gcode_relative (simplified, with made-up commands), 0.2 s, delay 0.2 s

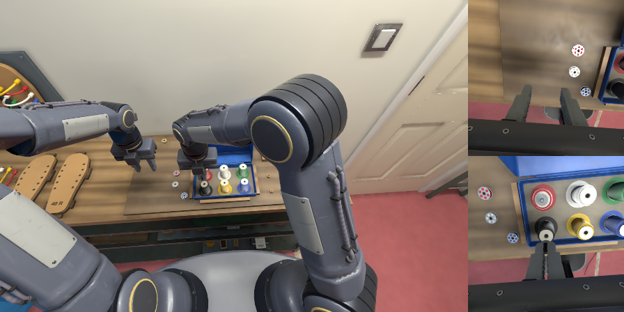R 409 76 126, 0 0 -100, 0 -100 0, 4. L 442 259 144, 0 0 -100, 0 -100 0, 40. Base. Head -4 53. Camera 46 -4 716, 59 -4 -80, -7 -100 0

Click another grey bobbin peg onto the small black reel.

T1 G91 G1 X-0.9 Y-0.2 Z-15.6 A0.0 B0.0 C0.0 S0.1
